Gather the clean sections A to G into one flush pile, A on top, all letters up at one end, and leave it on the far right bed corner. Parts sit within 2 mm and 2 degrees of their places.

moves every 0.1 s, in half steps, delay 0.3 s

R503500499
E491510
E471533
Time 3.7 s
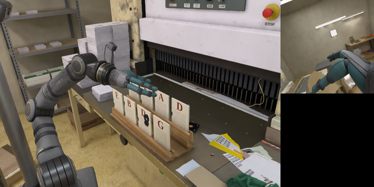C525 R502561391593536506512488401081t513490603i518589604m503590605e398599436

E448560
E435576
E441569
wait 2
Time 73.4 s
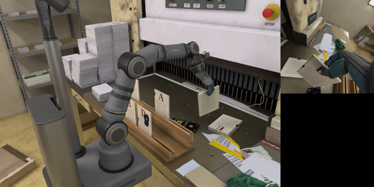C525 R574617490523591535528528408002t513531604i518546605m503546605e489567453

R547540511546558507500
R546540509547556505500
R542540508547552505500
R540540505546548502500
R536538506542544501500
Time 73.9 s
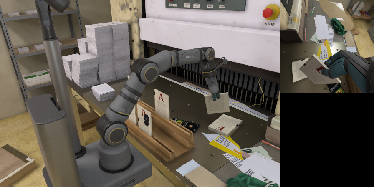C525 R584624494534580549488556418002t513531604i518546605m503546605e500574456

R532538504536540499500
R527536502530534499500
R520534502522526499500
R513524500515518499500
hold
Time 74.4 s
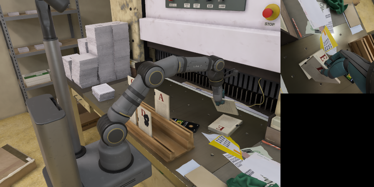C525 R593632496550565557464576446003t513531605i518546605m503546605e505577453

hold
hold
hold
hold
hold
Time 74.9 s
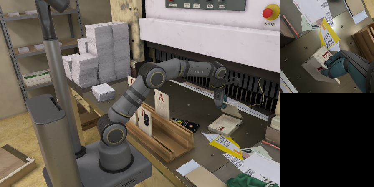C525 R595636496558559557458581459003t513531605i518545605m503546605e506577453

hold
R498498499t500509497i499496499
hold
hold
hold
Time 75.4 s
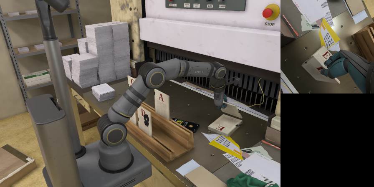C525 R595636496558559557458581459003t513531605i518545605m503546605e506577453

R502508501498500499500
R502518501
R501524503497500497500
R501524503
R502520501
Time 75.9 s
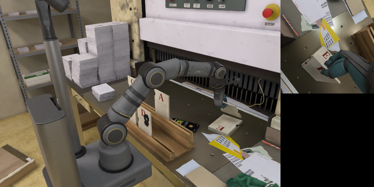C525 R595637496558559557458581459003t513531605i517546605m503546605e506577453

R501518498498500499500
R497518495
R490520491497500501500
R484524484497500503500
R479532480496500505500
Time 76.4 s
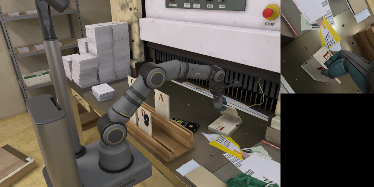C525 R596641496558559556459581457003t513531605i517546605m503546605e506578453

R478538478494500506500
R480540479494502506500
R481542481494502506500
R483546482494502506500t501507498i500497499
R484546484493500508500t500502500i500499500m500499500
